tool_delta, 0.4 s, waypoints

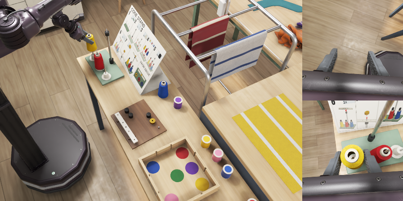R -345 1157 1274, 55 81 22, 38 0 -93, 46. L -862 1195 1479, 31 91 28, 67 0 -74, 64. Base. Camera 1327, 0 81 59, 100 0 0

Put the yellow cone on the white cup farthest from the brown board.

R462500551500498500491 L500500500500501500500 B500500500
